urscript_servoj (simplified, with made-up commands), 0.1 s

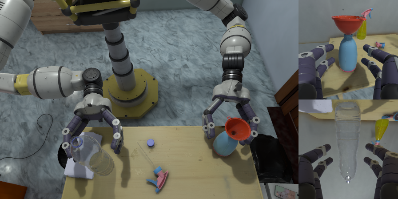R joints 72 24 -98 114 -22 -88 6, 829 -39 160, 100 7 0, -7 100 -1, 129, tips 30 -77 234, 29 77 235, -29 77 235, -29 -78 234. L joints 4 54 -8 117 -141 29 -73, 814 484 86, 92 -30 -26, -31 -95 0, 108, tips 30 67 234, 29 -66 235, -29 -68 235, -29 67 235. Torso joints 477. Camera 1065 184 843, -53 0 -85, 10 99 -7
right: servoj([1.2515, 0.4222, -1.7067, 1.9827, -0.3880, -1.5307, 0.1063])
right: rq_move(92)
right: set_thumb([0.030, -0.077, 0.234])
right: set_index([0.029, 0.077, 0.235])
right: set_middle([-0.029, 0.077, 0.235])
right: set_ring([-0.029, -0.078, 0.234])
left: servoj([0.0694, 0.9402, -0.1328, 2.0406, -2.4580, 0.5118, -1.2718])
left: rq_move(119)
left: set_thumb([0.030, 0.067, 0.234])
left: set_index([0.029, -0.066, 0.235])
left: set_middle([-0.029, -0.068, 0.235])
left: set_ring([-0.029, 0.067, 0.235])
set_torso([0.477])

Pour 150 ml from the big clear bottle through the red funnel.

right: servoj([1.2509, 0.4245, -1.7248, 2.0495, -0.3996, -1.6015, 0.0966])
right: rq_move(91)
right: set_thumb([0.030, -0.078, 0.235])
right: set_index([0.029, 0.078, 0.235])
right: set_middle([-0.029, 0.078, 0.234])
right: set_ring([-0.029, -0.077, 0.235])
left: servoj([-0.0288, 0.9874, -0.0487, 2.1028, -2.4445, 0.5019, -1.2440])
left: rq_move(118)
left: set_index([0.029, -0.067, 0.235])
left: set_middle([-0.029, -0.067, 0.235])
